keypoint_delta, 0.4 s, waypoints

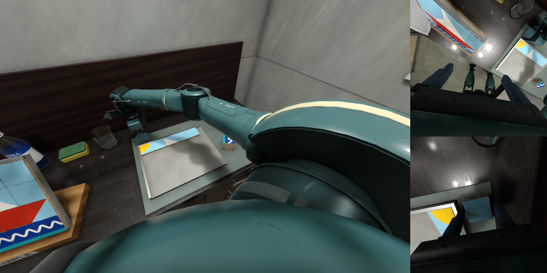R -301 467 452, 1 100 0, -48 0 88, 65. L -391 126 142, 0 100 -1, 71 0 71, 110. Base. Head -45 46. Camera 501, 0 72 69, 100 0 0

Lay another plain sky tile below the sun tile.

R500503500500499500500499501 L500500500 B500500500
